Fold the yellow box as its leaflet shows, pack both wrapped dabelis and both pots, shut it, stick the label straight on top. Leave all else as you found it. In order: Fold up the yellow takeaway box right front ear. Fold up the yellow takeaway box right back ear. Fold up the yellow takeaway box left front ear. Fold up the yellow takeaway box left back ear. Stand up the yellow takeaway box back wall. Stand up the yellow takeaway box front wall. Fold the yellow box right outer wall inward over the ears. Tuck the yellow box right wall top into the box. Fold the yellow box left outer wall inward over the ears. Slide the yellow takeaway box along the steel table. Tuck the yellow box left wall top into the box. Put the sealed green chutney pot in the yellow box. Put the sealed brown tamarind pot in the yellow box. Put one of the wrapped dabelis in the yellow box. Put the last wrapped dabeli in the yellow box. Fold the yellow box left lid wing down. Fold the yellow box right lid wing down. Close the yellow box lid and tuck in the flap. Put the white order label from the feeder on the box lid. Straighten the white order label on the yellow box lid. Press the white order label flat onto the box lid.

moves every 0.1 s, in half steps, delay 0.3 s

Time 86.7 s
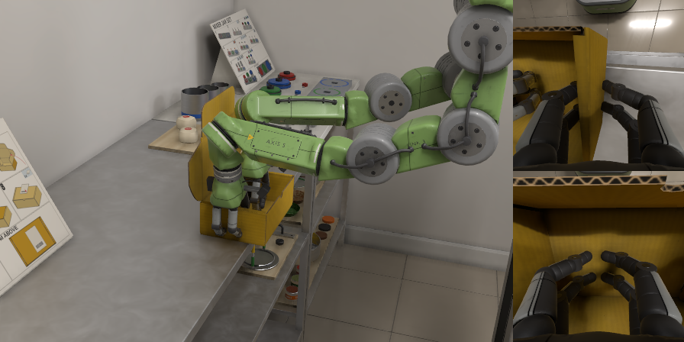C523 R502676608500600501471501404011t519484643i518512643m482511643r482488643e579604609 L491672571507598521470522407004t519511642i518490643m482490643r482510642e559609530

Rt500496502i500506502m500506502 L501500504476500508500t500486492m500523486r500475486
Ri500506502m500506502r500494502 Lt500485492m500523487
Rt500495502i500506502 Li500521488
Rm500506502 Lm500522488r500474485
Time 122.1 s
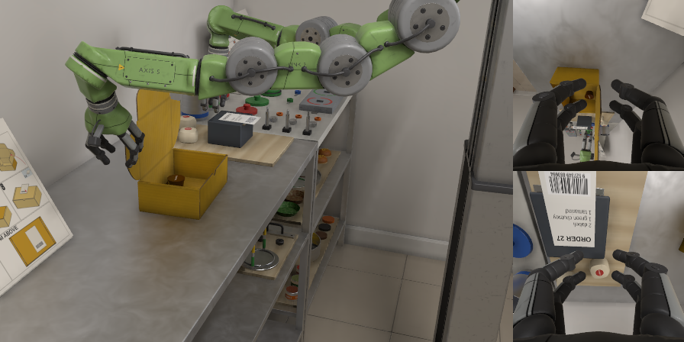C523 R471646719492600502476500403042t519471646i518529647m482529646r482471647e544584679 L428632579508590543402500520036t518526647i518474647m482474647r482526647e501574551

L532500493 B514500501
L532498491 B515500501
L534498492e525524496 B516500500
L536498492e521526498 B516500500
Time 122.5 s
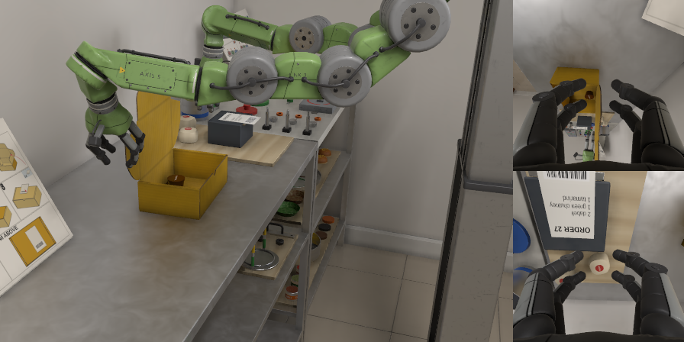C523 R466646720492600502476500403042t519471646i518529647m482529646r482471647e540584680 L428633579508590543402500520036t518526647i518474647m482474647r482526647e501578551

L536500492e521522498 B516500500
L534498492 B516500501
L532498491 B515500500
L530500491 B514500500
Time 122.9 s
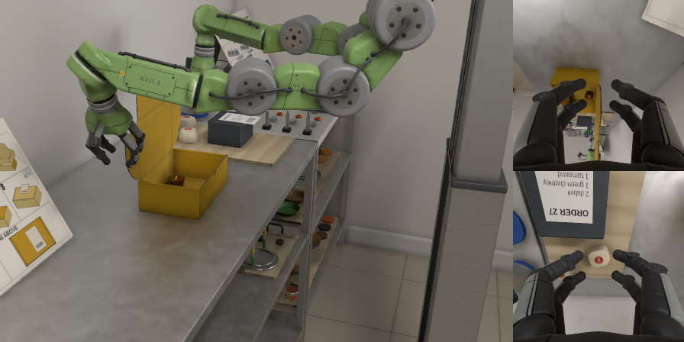C523 R460646721492600502476500403042t519471646i518529647m482529646r482471647e533584681 L429633579508590543402500519036t518526647i518474647m482474647r482526647e501584552

L528498493 B512500500
L523498494 B510500500
L517498497 B507500500
L515498497 B505500500
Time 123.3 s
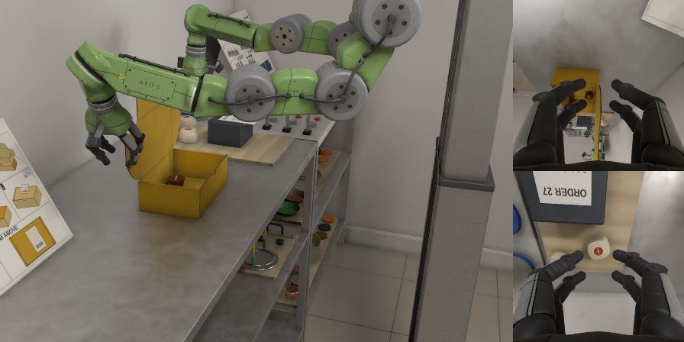C523 R454646723492600502477500403042t519471646i518529647m482529646r482471647e527583683 L428633579508590543402500519036t518526647i518474647m482474647r482526647e500587552

B503500500
hold
hold
hold
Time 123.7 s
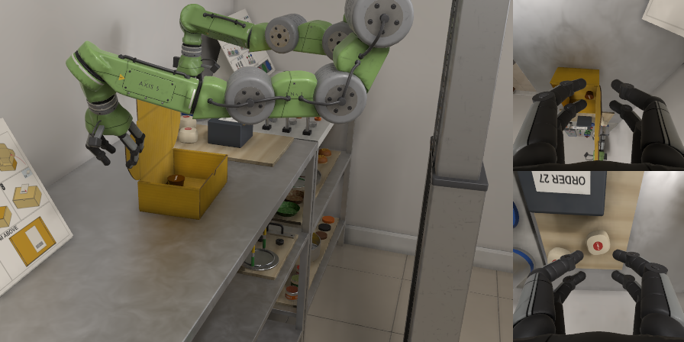C523 R451646723492600502477500403042t519471646i518529647m482529646r482471647e524583683 L429633578508590543402500519036t518526647i518474647m482474647r482526647e500589553

R502530498t500494500i500506500m500506500r500494500
R502560498t500489500i500512500m500512500r500488500
R502578498t500488500i500512500m500512500r500488500
R500572500t500493500
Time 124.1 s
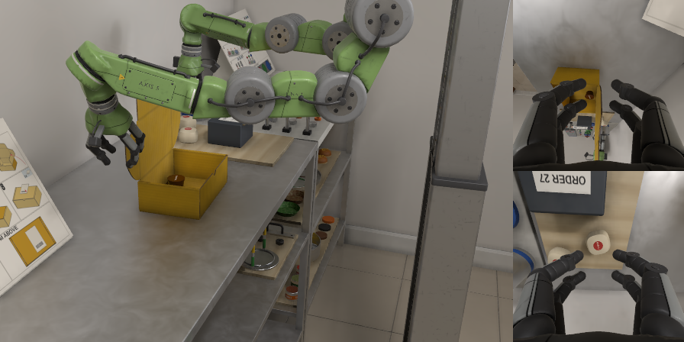C523 R451646724491600502476500403042t519471646i518529647m482529646r482471647e524583684 L429633579509590543402500520036t518526647i518474647m482474647r482526647e500588553

R502562498
R505548497
R504540499
R504538499
